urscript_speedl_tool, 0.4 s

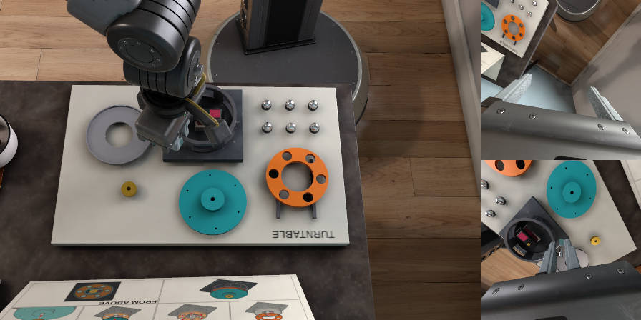R -73 703 316, -1 100 -1, -45 -1 -90, 16. L 381 461 305, 0 100 0, 92 0 38, 110. Camera 1564, 3 93 37, 100 -3 0

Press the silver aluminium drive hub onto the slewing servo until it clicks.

speedl(in_tool([0.012, -0.144, 0.001, 0.01, 0.01, 0.11]), a=5) # right
rq_move(254) # right
speedl(in_tool([0.000, 0.000, 0.000, 0.00, 0.00, 0.00]), a=5) # left
rq_move(0) # left
